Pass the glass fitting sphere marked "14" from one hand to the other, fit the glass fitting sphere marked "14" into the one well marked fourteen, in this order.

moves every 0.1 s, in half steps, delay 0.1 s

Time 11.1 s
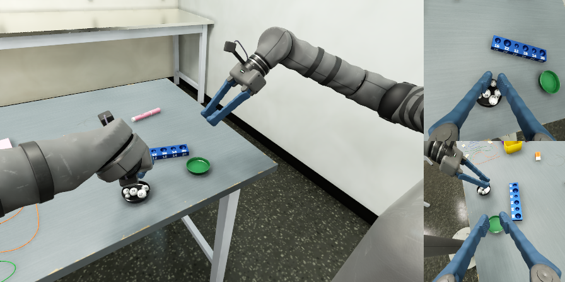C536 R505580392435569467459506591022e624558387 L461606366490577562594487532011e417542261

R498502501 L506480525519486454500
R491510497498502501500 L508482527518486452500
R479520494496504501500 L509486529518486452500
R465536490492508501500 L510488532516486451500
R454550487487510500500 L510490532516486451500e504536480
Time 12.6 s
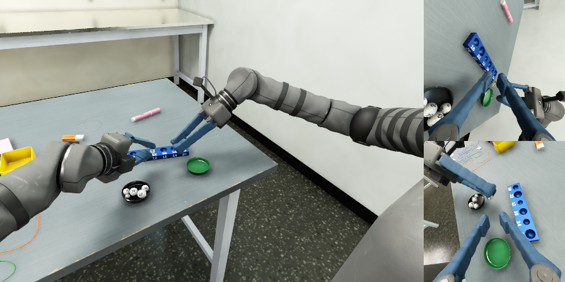C536 R482602386429560464473525593022e606575382 L468600384535544583529411535011e419561251

R475502493 L503496510
hold
L499498503501500497500
R497500499
hold
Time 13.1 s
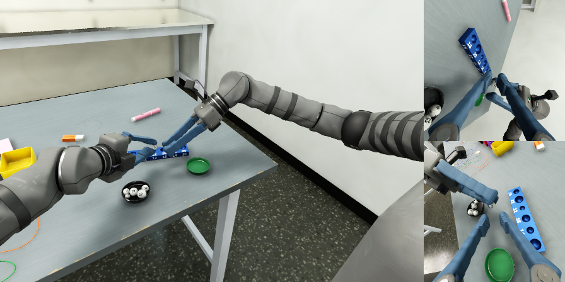C536 R478602385428559463475527593022e603576381 L468599386537540584520408534011e420561252

hold
hold
R487498498
R475498495
R468498491
R470498493
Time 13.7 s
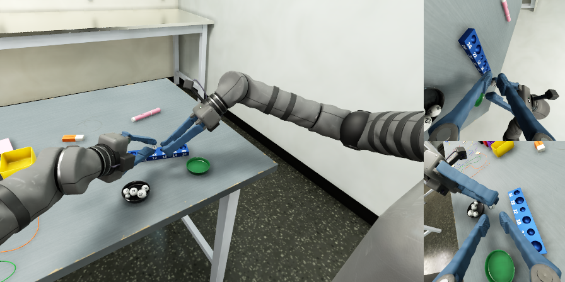C536 R477602385428559463475527593022e601576381 L468599386537539584521408534011e420561252

R477498495
R482498497
hold
hold
hold
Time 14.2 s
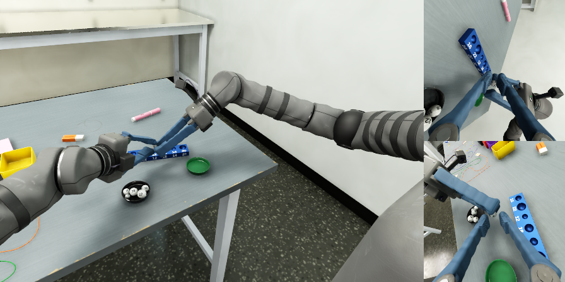C536 R472602384428559463475527593022e597576381 L468599386537540584521408534011e420561252

R500500500500500500488
hold
hold
hold
hold
hold
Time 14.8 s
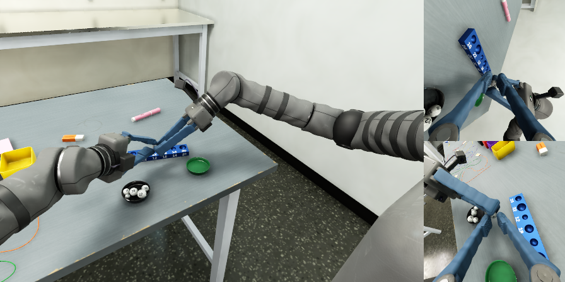C536 R472602384428559463475527593012e597576381 L468599386537539584521408534011e420561252

hold
hold
L500502500500500500515
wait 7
L488494495
L473488488
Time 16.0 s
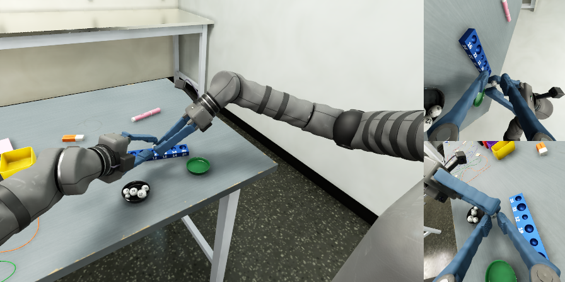C536 R472602384428559463475527593012e597576381 L468599386537539584521408534026e420561252

L450478474
L432468459
R501500504503500497500 L420458441
R504500507508498493500 L416452426
R509502514515496487500 L415446416
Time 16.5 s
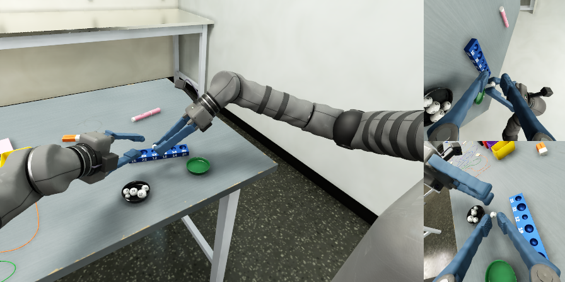C536 R472602384428560463475527593012e597576381 L459595380537540584521408534026e417557245

R512504519521492481500 L417446411
R515506529525490473500 L427452422
R518504536530486468500 L442462437
R521502540533484464500 L463474462
R522502543533484464500 L481486479
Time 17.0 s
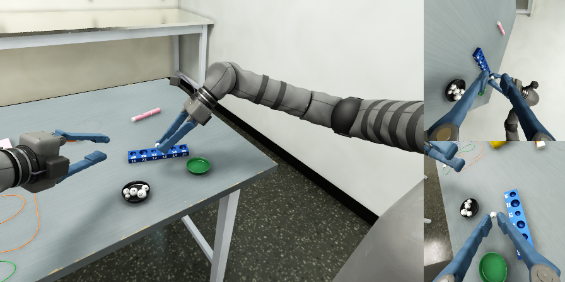C536 R474603388438572469474518595012e594567385 L444586365537540584521408534026e416552227

R524502543532484462500
R525502545532482461500
R522500543532482461500
R521502540532480461500
R520502538529480459500
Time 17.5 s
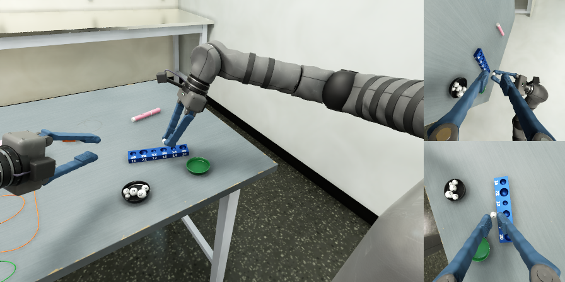C536 R478603396461590480465505594012e585552389 L442584362537540584521408534026e416551224

R517504534529480459500
R514506531527480458500
R513510527525480459500
R511510522521482462500
R507510517520484464500
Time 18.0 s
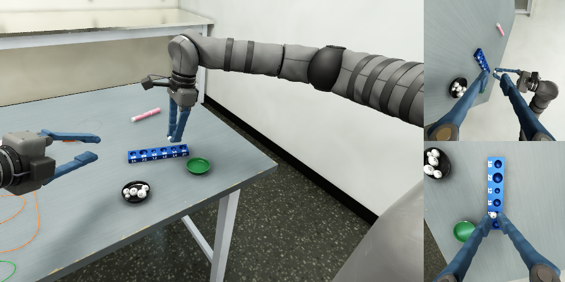C536 R482605402488599494453500589012e571539387 L442584362537540584521408534026e416551224

R503510510516488472500
R502508506512490479500
R501506502508494487500
hold
hold
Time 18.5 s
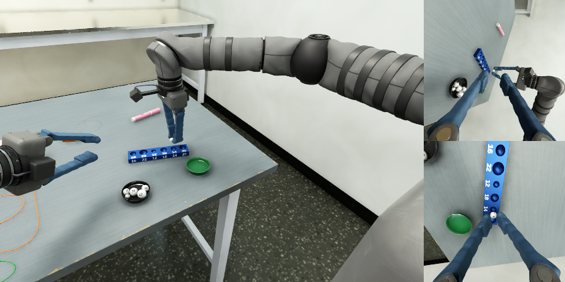C536 R483606404506600504446500584012e560534382 L442584362537540584521408534026e416551224

hold
hold
R502516499
R503530501
R504538501
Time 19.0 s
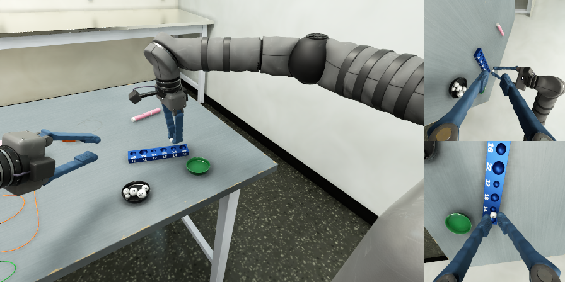C536 R483607404507600505446500584012e559534381 L442584362537539584521408534026e416551224

R503534501
R502524499
R500516500500500500512
hold
hold
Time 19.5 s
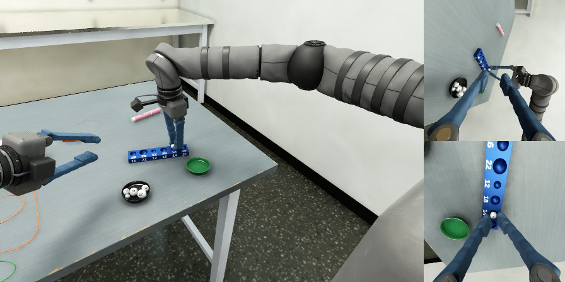C536 R483613404507600505446500584012e559537381 L442584362537539584521408534026e416551224

hold
hold
hold
hold
hold
R504480501
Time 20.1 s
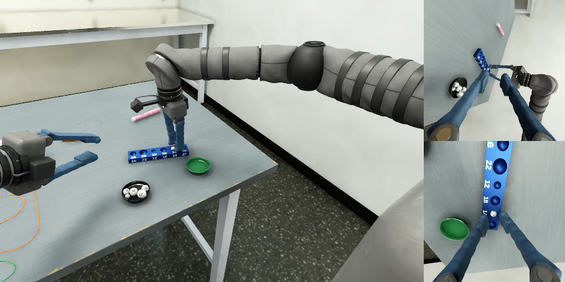C536 R483613404507600505446500584024e559537381 L442584362537539584521408534026e416551224

R508458499
R524422497e534460521
R539400492
R549396491
R547406489
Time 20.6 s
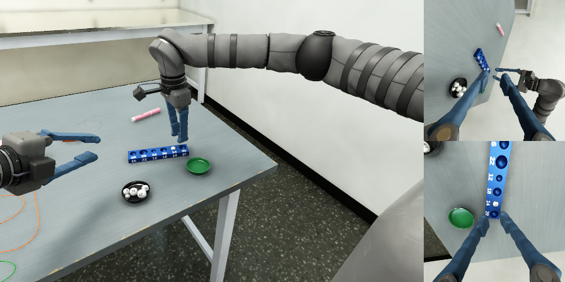C536 R487602404507600505446499584024e563532384 L442584362538539584521408534026e416551224

R533436492
hold
hold
hold
hold
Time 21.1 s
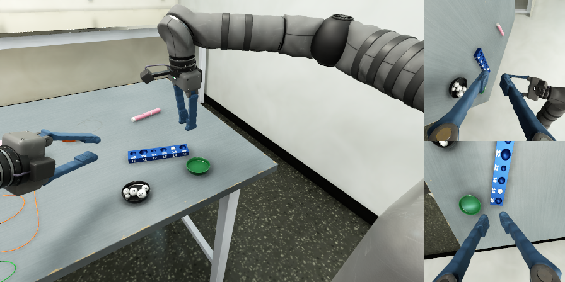C536 R492592402507600505446499584024e570525387 L442584362537539584520408534026e416551224

hold
hold
hold
hold
hold
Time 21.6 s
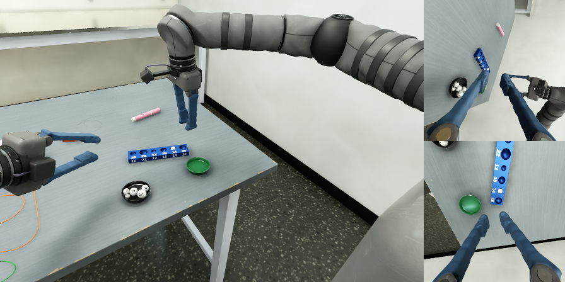C536 R492592402507600505446500584024e570525387 L442584362537539584521408534026e416551224

hold
hold
hold
hold
hold
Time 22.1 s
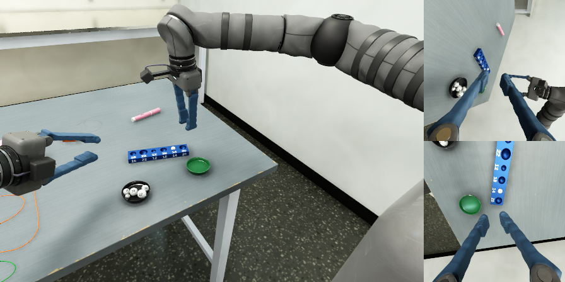C536 R492592402507600505446500584024e570525387 L442584362537539584521408534026e416551224

done
